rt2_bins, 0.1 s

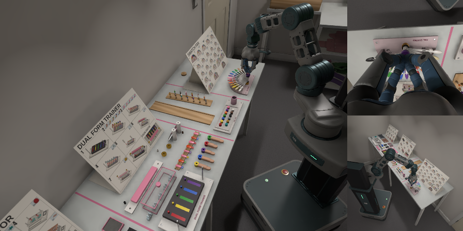R 27 -575 897, 0 -1 -100, 99 -10 0, 1, tips 0 -10 159, 11 0 159, 0 10 159, -10 0 159. Base. Camera 851 454 1721, -20 -71 -68, -93 36 -10

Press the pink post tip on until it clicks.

0 128 128 127 128 128 128 255 128 128 128 128 128 128 128 128 128 128 128 128 128 128 128
